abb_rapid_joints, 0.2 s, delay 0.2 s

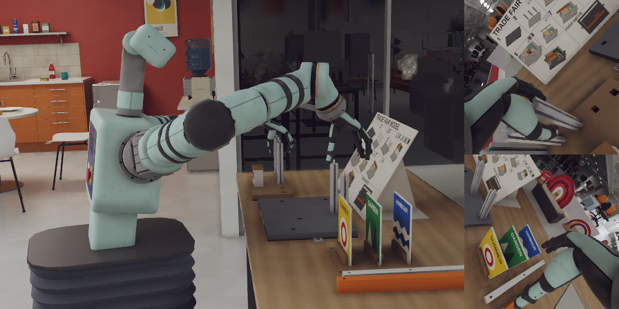R joints 101 105 -74 111 121 -76 41, 479 -367 1135, 0 0 -100, 98 20 0, 81, tips 13 -10 103, 18 89 104, 3 90 105. L joints 56 68 -26 78 99 -83 24, 614 398 1001, 0 0 -100, -97 26 0, 44, tips 11 -11 104, 18 -68 105, 4 -68 105. Torso joints 226. Base. Camera -128 -1536 1413, 28 94 -20, 96 -29 -3
T_ROB_R: MoveAbsJ [100.5,105.2,-73.6,110.8,121.5,-75.8,41.5], vmax, fine, tool0;
T_ROB_R: g_MoveTo 80.6;
T_ROB_R: Set_thumb [12.6,-10.3,103.3];
T_ROB_R: Set_index [17.8,89.0,104.3];
T_ROB_R: Set_middle [3.4,89.6,105.3];
T_ROB_L: MoveAbsJ [56.3,68.2,-25.6,78.4,99.1,-83.0,24.1], vmax, fine, tool0;
T_ROB_L: g_MoveTo 44.4;
T_ROB_L: Set_thumb [10.7,-10.8,104.1];
T_ROB_L: Set_index [17.9,-68.0,105.5];
T_ROB_L: Set_middle [3.7,-67.7,105.1];
Set_torso [225.8];
Set_base [0.0,0.0,0.0];

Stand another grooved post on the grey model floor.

T_ROB_L: MoveAbsJ [54.2,67.3,-25.6,78.5,97.1,-80.5,23.0], vmax, fine, tool0;
T_ROB_L: g_MoveTo 44.5;
T_ROB_L: Set_thumb [10.6,-10.3,103.9];
T_ROB_L: Set_index [18.0,-67.8,105.5];
T_ROB_L: Set_middle [3.7,-67.6,105.1];
Set_base [0.1,0.1,0.0];
